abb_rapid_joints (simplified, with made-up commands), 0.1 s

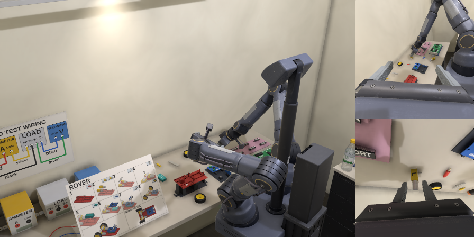R joints 30 37 15 115 14 -10 -57, 534 -267 59, 62 16 -77, -25 97 0, 38. L joints -3 -37 -11 133 43 65 72, 257 132 392, 41 -83 -37, -90 -30 -32, 110. Torso joints 516. Base. Camera -617 1182 1232, 63 -62 -47, -70 -71 -1
T_ROB_R: MoveAbsJ [29.5,37.1,14.7,114.7,13.7,-10.1,-56.7], v10, fine, tool0;
T_ROB_R: g_MoveTo 38.2;
T_ROB_L: MoveAbsJ [-3.1,-37.2,-10.8,132.9,42.7,65.1,71.7], v10, fine, tool0;
T_ROB_L: g_MoveTo 110.0;
Set_torso [515.9];
Set_base [0.0,0.0,0.0];

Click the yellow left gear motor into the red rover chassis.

T_ROB_R: MoveAbsJ [32.6,41.5,16.9,112.8,9.9,-10.7,-57.8], v200, fine, tool0;
